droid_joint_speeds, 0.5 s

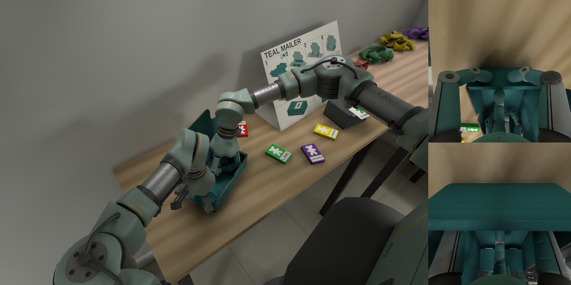R joints 88 26 -105 83 -100 75 48, 543 -89 4, -5 25 -97, -95 28 12, 5, tips 0 -11 132, 9 5 132, -9 5 133. L joints 85 20 -93 94 -126 99 88, 500 40 37, 2 -5 -100, 73 68 -2, 23, tips 0 23 132, 20 -11 132, -10 -7 118. Torso joints 363. Base. Camera 200 252 675, 49 -46 -74, -71 -70 -4

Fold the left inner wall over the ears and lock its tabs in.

[0.00, 0.00, 0.00, -0.02, 0.01, 0.00, -0.01, 0.86, 0.000, 0.004, -0.001, 0.000, 0.000, 0.000, 0.000, 0.000, 0.000, 0.00, 0.00, 0.00, -0.01, 0.00, 0.00, 0.00, 0.71, 0.000, -0.004, 0.002, 0.000, 0.000, 0.000, -0.020, -0.010, 0.013, 0.000, 0.000, 0.000, 0.000]
